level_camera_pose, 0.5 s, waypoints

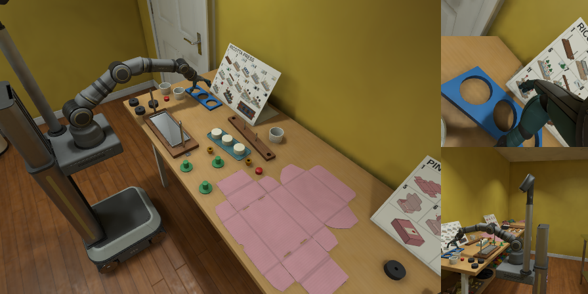R -125 846 1323, -1 100 0, 82 1 57, 81, tips 12 -24 95, 18 103 96, 4 104 96. Base. Camera 1780, 0 71 71, 100 0 0
R469712581499600500582501557081t500500500i500500500m500500500 B500500500

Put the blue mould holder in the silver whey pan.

R470716582500600500582500557081m500499501
